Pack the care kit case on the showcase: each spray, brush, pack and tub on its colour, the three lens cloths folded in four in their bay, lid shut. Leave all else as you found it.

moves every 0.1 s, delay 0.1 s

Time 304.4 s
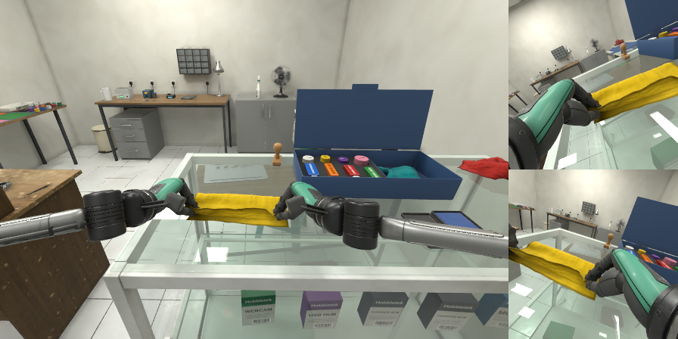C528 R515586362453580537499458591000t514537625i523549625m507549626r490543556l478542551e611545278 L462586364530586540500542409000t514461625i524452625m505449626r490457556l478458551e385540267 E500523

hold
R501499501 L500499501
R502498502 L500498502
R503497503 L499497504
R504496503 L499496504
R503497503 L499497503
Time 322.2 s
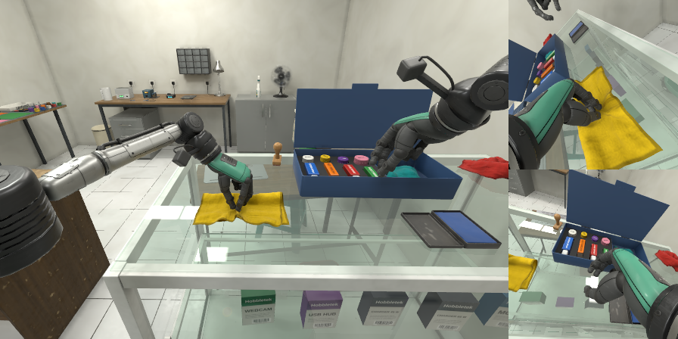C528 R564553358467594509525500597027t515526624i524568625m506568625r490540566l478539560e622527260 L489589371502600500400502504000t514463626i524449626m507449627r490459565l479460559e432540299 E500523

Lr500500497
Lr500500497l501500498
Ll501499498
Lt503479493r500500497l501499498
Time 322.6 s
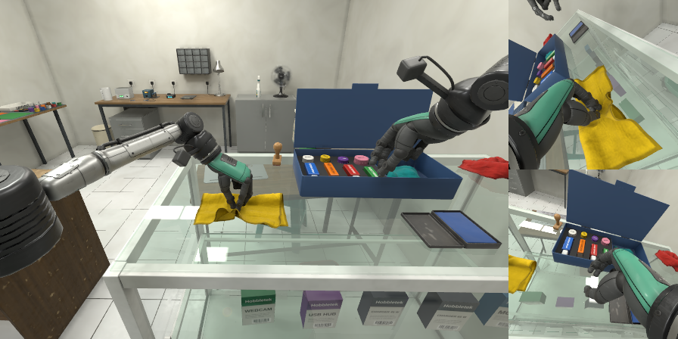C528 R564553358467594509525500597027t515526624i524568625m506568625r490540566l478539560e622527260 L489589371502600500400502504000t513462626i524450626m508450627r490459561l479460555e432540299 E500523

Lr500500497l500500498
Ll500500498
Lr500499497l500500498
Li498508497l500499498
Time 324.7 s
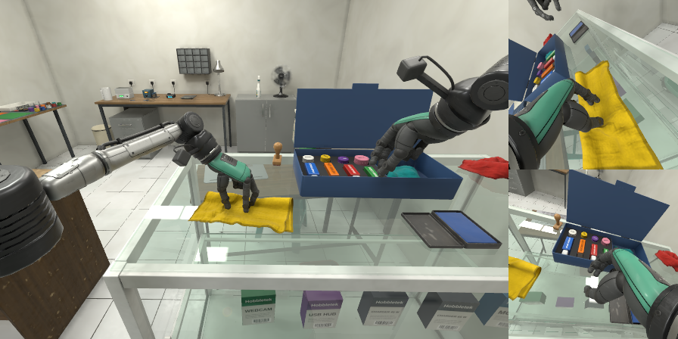C528 R564553358467594509525500597027t515526624i524568625m506568625r490540566l478539560e622527260 L489589371502600500400502504060t515490626i525417629m508414627r490459563l479460557e432540299 E500523

Lt501517496i497487495m499493499r500500502
Li499499500m501499500
Lt499497501i501505502
Lt499492502
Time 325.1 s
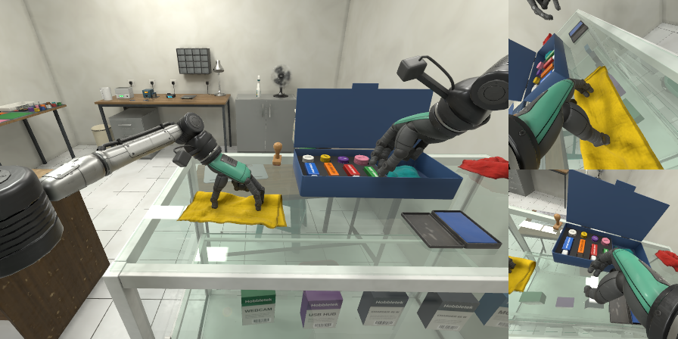C528 R564553358467594509525500597027t515526624i524568625m506568625r490540566l478539560e622526260 L489589371502600500400502504094t516511622i523401624m506403625r490460566l478461559e432540299 E500523

Lt499491502m500501500
Lt500495501
hold
hold
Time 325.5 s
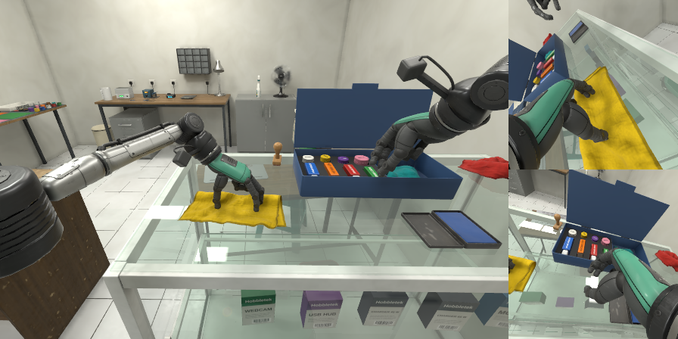C528 R564553358467594509525500597027t515526624i524568625m506568625r490540566l478539560e622526260 L489589371502600500400502504083t515502624i524405625m506404625r490459566l478461559e432540299 E500523

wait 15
L501500500
L502500500
L504500500
L505499500
L505499501t500499500
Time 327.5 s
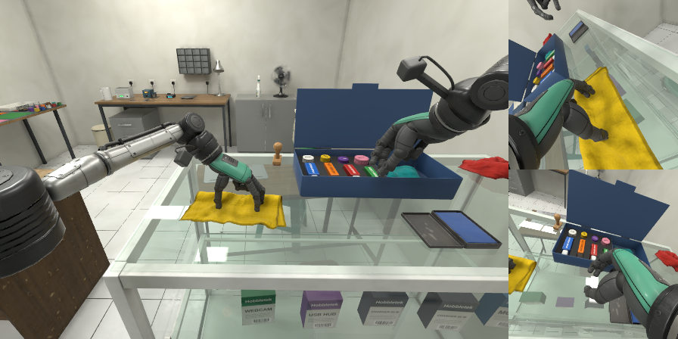C528 R564553358467594509525500597027t515526624i524568625m506568625r490540566l478539560e622526260 L490589371502600500400502504083t515502624i524405625m506404625r490459566l478461559e433540299 E500523

L505499501
L505500501
L505500500
L504500500
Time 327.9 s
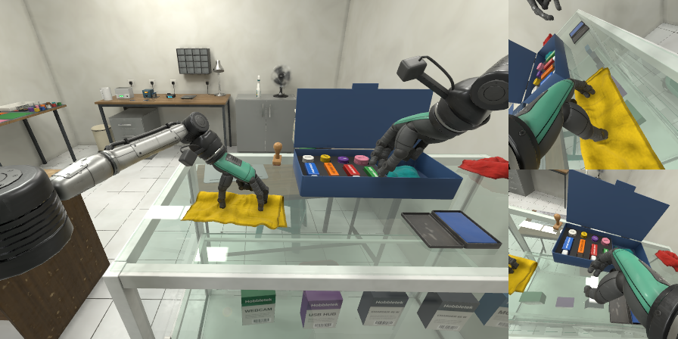C528 R564553358467594509525500597027t515526624i524568625m506568625r490540566l478539560e622526260 L492589372502600500400502504082t515501624i524405625m506404625r490459566l478461559e436540300 E500523

L503499500
hold
hold
hold
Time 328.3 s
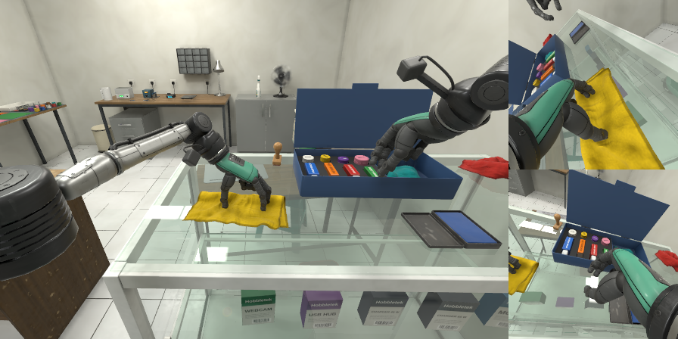C528 R564553358467594509525500597027t515526624i524568625m506568625r490540566l478539560e622526260 L493589372502600500400502504082t515501624i524405625m506404625r490459566l478461559e436540300 E500523

L499497500
L499494500
L497492500500501500500
L494492500500502501500
L491495501500502502500
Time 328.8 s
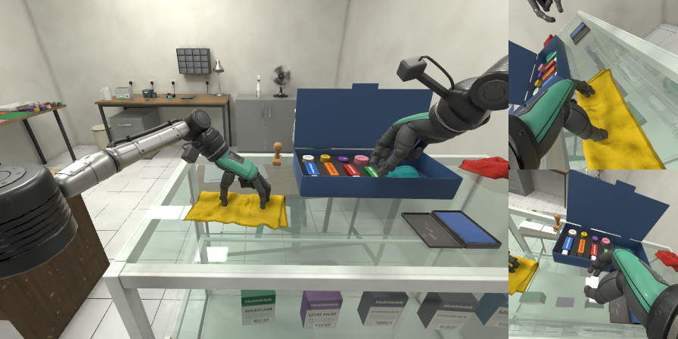C528 R564553358467594509525500597027t515526624i524568625m506568625r490540566l478539560e622526260 L492586372502600500400502505082t515501624i524405625m506404625r490459566l478461559e436539300 E500523

L489499501500503502500
L491505500
L495509500500502501500
L498509500
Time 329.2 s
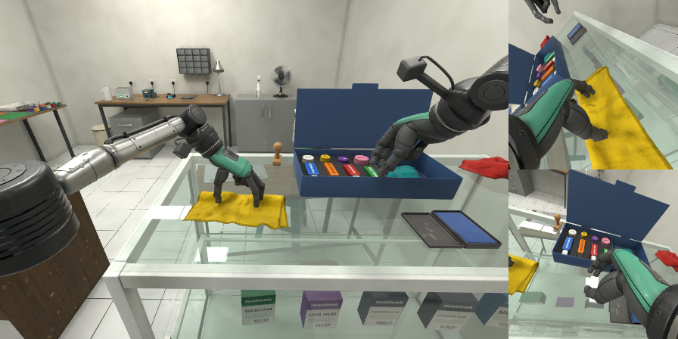C528 R564553358467594509525500597027t515526624i524568625m506568625r490540566l478539560e622527260 L488587372499600500400499508082t515501624i524405625m506404625r490459566l478461559e437540300 E500523

L500507500
hold
hold
hold
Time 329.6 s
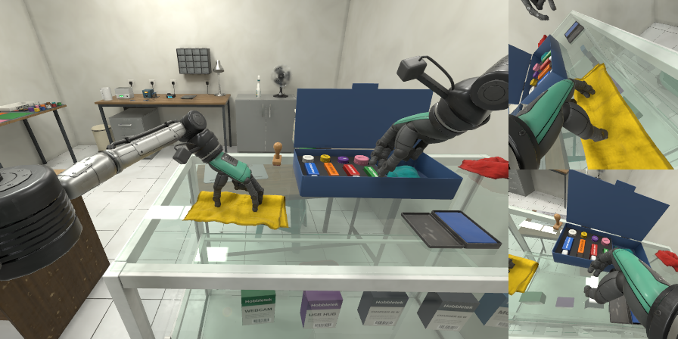C528 R564553358467594509525500597027t515526624i524568625m506568625r490540566l478539560e622527260 L488589372499600500400499509081t515501624i524405625m506405625r490459566l478461559e437540300 E500523

hold
Lt500494500i500506500m500506500
Lt500489500i500512500m500512500
Lt500488500i500512500m500512500
Lt500488500i500512500m500512501
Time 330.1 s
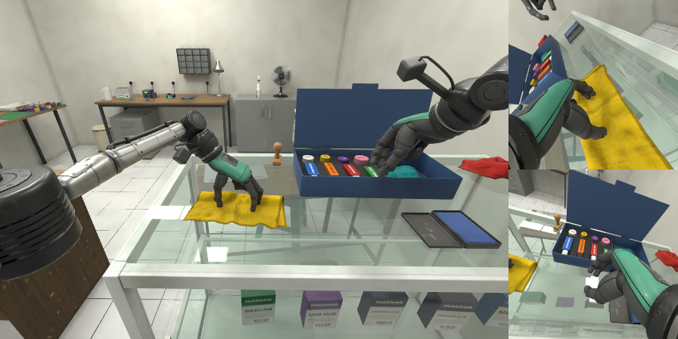C528 R564553358467594509525500597027t515526624i524568625m506568625r490540566l478539560e622527260 L488589372499600500400499509060t515491624i524416625m506416625r490459566l478461559e437541300 E500523

Lt500498500i500501500m500501500
Lt500494500i500503500m500503500r500500498l501499499
Lt501490499i500505500m500505499r500500497l501500497
Ll501500497
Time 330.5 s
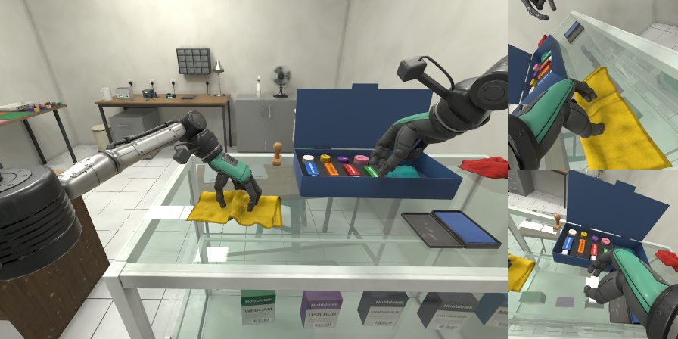C528 R564553358467594509525500597027t515526624i524568625m506568625r490540566l478539560e622527260 L488589372499600500400499509049t515484624i524420625m506420625r490459564l479461558e437541300 E500523

Lt500492499i500507500m500506500r500500497l501500497
Lt500494499i500507499m500505500r500500497
Lt500497500l500500498
Li500503500m500503500r500500497l500500498
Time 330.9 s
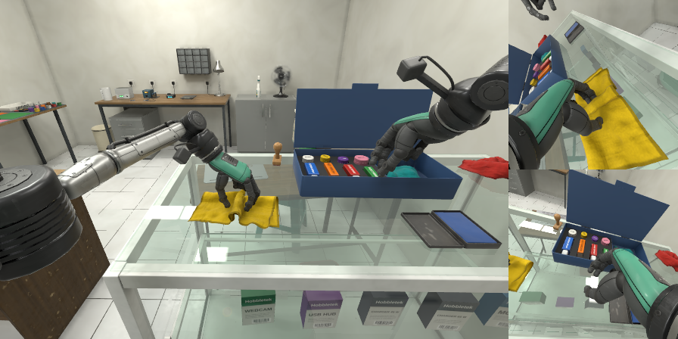C528 R564553358467594509525500597027t515526624i524568625m506568625r490540566l478539560e622527260 L488589372499600500400499509033t516475623i524428625m506427624r490460561l479461555e437541300 E500523

Lt500501500r500499498l500499498
Lt500502501l500499499
Li500501500r500499501l500499501
Lr500500502l500500502
Lr500500503l500501503
hold
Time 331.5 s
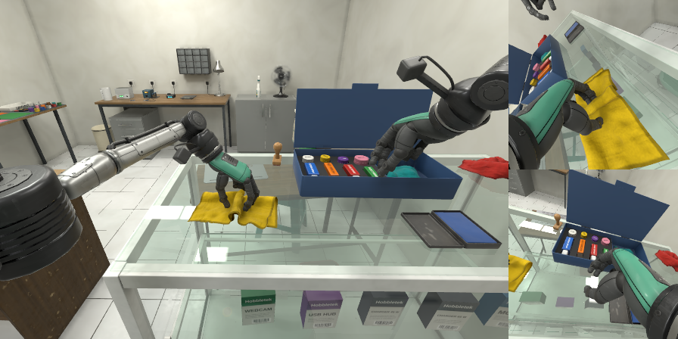C528 R564553358467594509525500597027t515526624i524568625m506568625r490540566l478539560e622527260 L488589372499600500400499509033t516476624i524429625m506428625r490459561l478460555e437540300 E500523

Lr500500502l501500502
Lr500501502
Ll501500501
Lt500501500l500500501
Lr500500501
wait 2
L499500500t500497499i500502500m500502500e499496499
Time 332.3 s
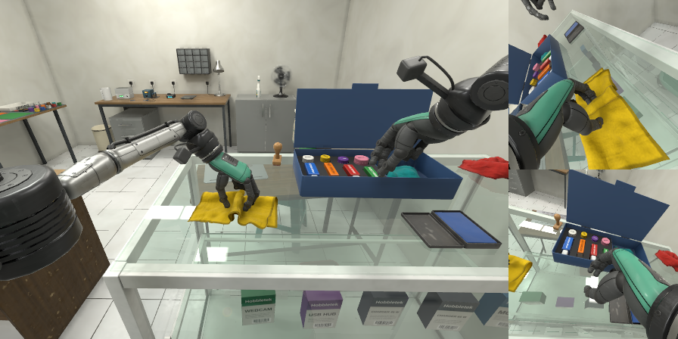C528 R564553358467594509525500597027t515526624i524568625m506568625r490540566l478539560e622526260 L488589372499600500400499509033t515477624i524429625m506428625r490460565l479460558e437540300 E500523

L499499500t500492499i500505500m500504500r500499498l500500499
Lt501487497i499507499m500506499r500500497l500500498
Lt501489498i499507499m500506499l501500498
Lt500491498i499506499m500506499r500500497l501499498
